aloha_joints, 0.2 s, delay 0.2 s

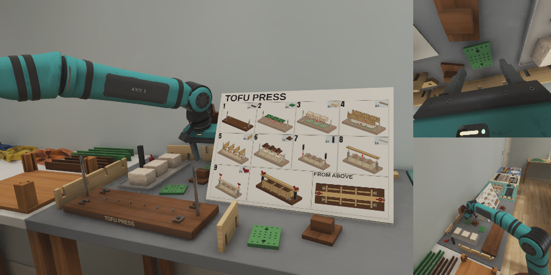R joints 12 17 87 11 59 -31, 878 -141 897, 32 10 -94, -26 97 1, 76. Base. Camera 126 -773 1185, 75 63 -22, 63 -77 -7
[0.215, 0.293, 1.513, 0.193, 1.037, -0.550, 0.69, 0.000, 0.000, 0.000]

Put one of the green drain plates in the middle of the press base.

[0.219, 0.295, 1.526, 0.197, 1.024, -0.557, 0.69, 0.000, 0.000, 0.000]
